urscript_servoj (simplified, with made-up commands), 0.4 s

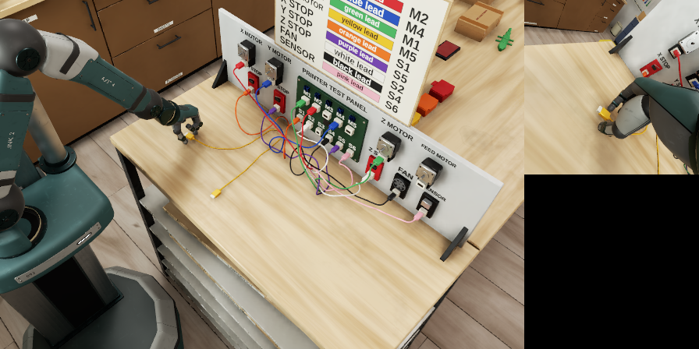R joints -93 26 123 -6 -8, 25 509 15, 9 1 -100, -16 99 0, 16, tips 15 25 124, 15 68 125, 7 44 75. Torso joints 612. Base. Camera 845 21 1009, -45 42 -78, 69 72 -1
servoj([-1.6189, 0.4467, 2.1433, -0.0989, -0.1449])
rq_move(213)
set_thumb([0.015, 0.025, 0.124])
set_index([0.015, 0.068, 0.125])
set_middle([0.007, 0.044, 0.075])
set_torso([0.612])
set_base([0.000, 0.000, 0.0000])

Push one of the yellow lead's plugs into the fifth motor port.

servoj([-1.6172, 0.4554, 2.1427, -0.1060, -0.1454])
rq_move(241)
set_thumb([0.015, 0.033, 0.124])
set_index([0.015, 0.061, 0.125])
set_base([0.000, 0.000, 0.0004])
